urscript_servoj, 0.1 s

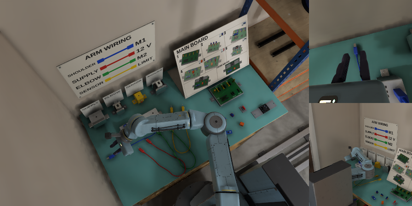R joints 121 89 94 100 126 -56 -12, 312 -529 76, 75 -4 -66, -5 -100 0, 27. Torso joints 510. Base. Camera 267 -184 1306, -18 -33 -93, -87 50 -1
servoj([2.1198, 1.5564, 1.6368, 1.7369, 2.1952, -0.9745, -0.2017])
rq_move(160)
set_torso([0.510])
set_base([0.000, 0.000, 0.0000])

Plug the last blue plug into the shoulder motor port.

servoj([2.1243, 1.5810, 1.6247, 1.7457, 2.1752, -0.9472, -0.2164])
set_torso([0.508])
